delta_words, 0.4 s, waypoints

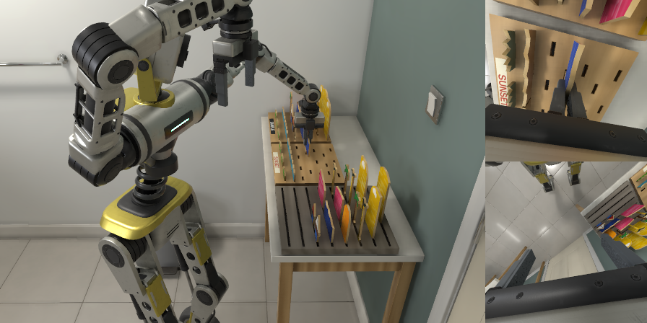R -16 369 874, 0 100 0, 48 0 88, 110. L 250 850 1479, 0 100 0, 100 0 0, 6. Base. Camera 927, -1 54 84, 100 1 0

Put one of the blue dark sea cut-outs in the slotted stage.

R right 0 L down 3 tipaway 0 close 6 B500500500
